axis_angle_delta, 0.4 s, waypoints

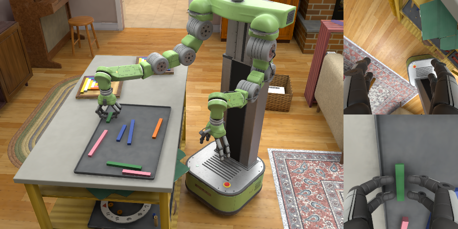R 651 -323 817, 0 0 -100, -65 76 0, 24, tips 18 -20 131, 18 20 131, -18 20 130, -18 -20 130. L 473 256 833, 0 0 -100, -19 -98 -1, 126, tips 18 74 147, 18 -74 147, -18 -74 147, -18 74 147. Base. Camera 1432 983 1848, -57 -60 -57, -72 70 -2

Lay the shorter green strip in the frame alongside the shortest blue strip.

right position: 0.0 -0.1 -0.5; rotation: 0.00 0.13 -0.99 0.4; thumb: 0.0 0.0 0.0; index: 0.0 0.0 0.0; middle: 0.0 0.0 0.0; ring: 0.0 0.0 0.0
left position: 0.0 0.0 0.0
base: 0.0 0.0 0.0
